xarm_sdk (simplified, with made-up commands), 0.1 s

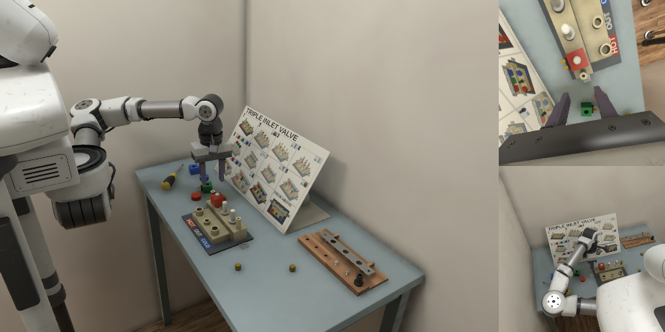R 605 116 98, 0 -1 -100, -99 13 0, 45. Base. Camera 208 -750 646, 46 75 -47, 86 -51 1
arm.set_servo_cartesian([605.2, 115.9, 98.4, 180.0, -0.5, -97.6])
arm.set_gripper_position(347)
base.move(0.0, 0.0, 0.0)

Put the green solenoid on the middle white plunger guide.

arm.set_servo_cartesian([616.8, 167.0, 93.4, 180.1, 0.0, -104.6])
base.move(-0.1, 0.2, 0.0)
